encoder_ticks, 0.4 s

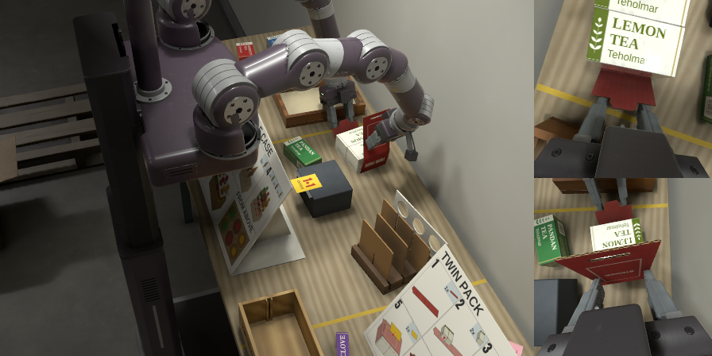R joints -11 81 12 53 49 44 -128, 527 18 120, -9 52 -85, 99 17 0, 60. L joints 12 84 16 62 51 28 -140, 493 199 36, 7 -36 -93, -99 -17 0, 44. Torso joints 954. Base. Camera -158 -1161 1316, 21 67 -71, 95 -30 0
1927,2973,2183,2655,2603,2550,591,60,2188,3006,2227,2754,2631,2370,451,44,954,0,0,2048

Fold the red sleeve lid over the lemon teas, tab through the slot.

1860,3035,2156,2600,2579,2520,677,60,2195,3005,2239,2740,2678,2410,405,44,954,0,0,2048
